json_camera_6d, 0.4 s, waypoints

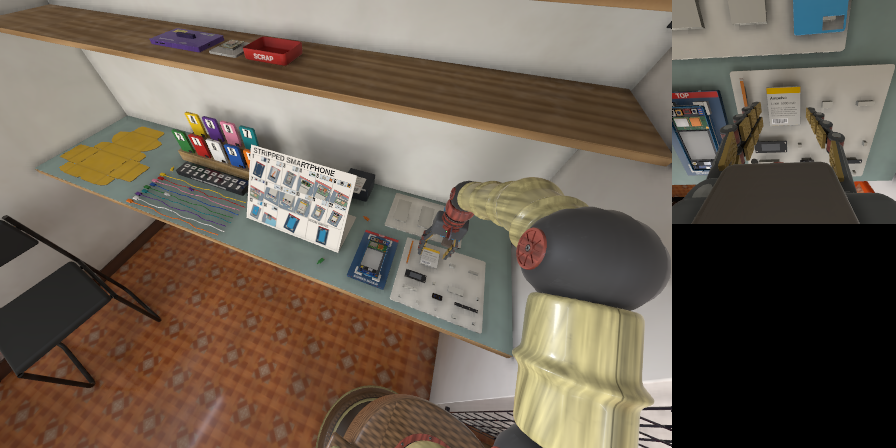R 344 95 873, -1 60 80, 92 31 -23, 72. Camera 1614, 0 -61 -79
{"arm": {"position": [0.344, 0.095, 0.873], "rotation": [0.384, -0.734, 0.560, 0.924, 0.310, -0.226], "gripper": 0.072}}

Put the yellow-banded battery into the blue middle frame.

{"arm": {"position": [0.345, 0.112, 0.896], "rotation": [0.382, -0.737, 0.558, 0.924, 0.303, -0.232], "gripper": 0.072}}
